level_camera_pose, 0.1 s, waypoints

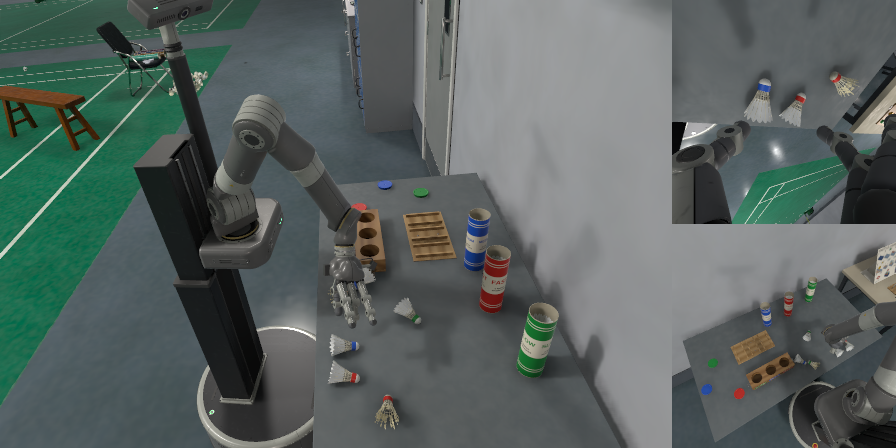R -65 989 897, -7 85 -52, 39 -45 -80, 91, tips 0 -58 176, 30 125 156, 0 56 178, -30 125 157. Base. Camera 1133, -6 59 80, 100 9 0
R484747474493585448539455420091t500500500i500500500m500500500r500500500 B500500500

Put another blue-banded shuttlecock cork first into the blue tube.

R480750473491588454532459415091i500501499 B499500500
